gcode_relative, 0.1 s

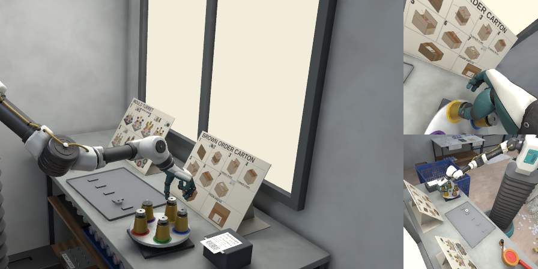R 421 -665 134, 0 1 -100, 71 -71 -1, 50, tips 18 6 125, 24 71 125, 6 72 125, -10 43 56, -22 42 51. Base. Camera -828 -1285 827, 87 38 -31, 42 -90 7

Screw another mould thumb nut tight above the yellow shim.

G91 G1 X-3.9 Y-4.9 Z-0.1 A0.0 B0.0 C0.0 S31.2
M100 (thumb) 0.1 3.3 -0.8
